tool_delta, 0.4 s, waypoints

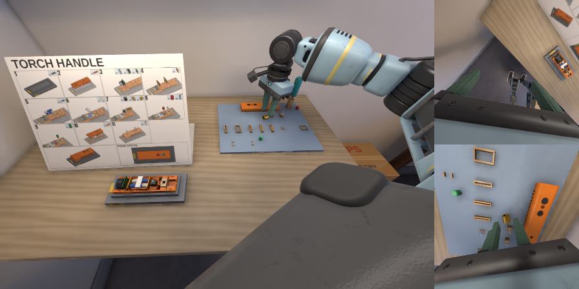R 188 359 495, 0 100 0, -41 0 91, 29. L -416 146 19, 0 100 0, 83 0 56, 110. Base. Head -34 48. Camera 411, 0 74 67, 100 0 0

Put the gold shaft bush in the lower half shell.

R501500525500500500500 L500500500 B500500500
